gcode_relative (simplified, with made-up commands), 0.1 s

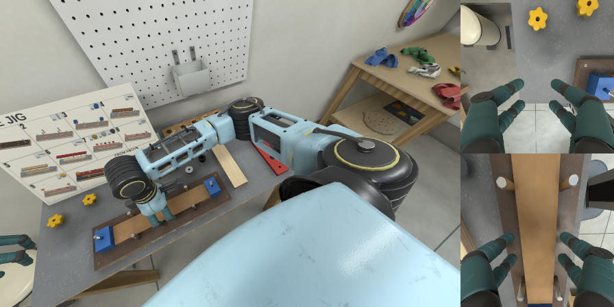R 357 19 57, 0 0 -100, -97 22 0, 64, tips 19 -40 131, 19 40 131, -19 40 131, -19 -40 131. L 444 335 122, 0 0 -100, -22 -98 0, 38, tips 19 27 131, 19 -27 131, -19 -27 131, -19 27 131. Base. Camera 108 -44 577, 43 -37 -82, -64 -76 0

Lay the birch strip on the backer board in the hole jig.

T1 G91 G1 X4.2 Y-18.6 Z7.4 A-0.2 B0.1 C-5.8 S64.6
T2 G91 G1 X0.0 Y0.0 Z0.0 A0.0 B0.0 C0.0 S37.4
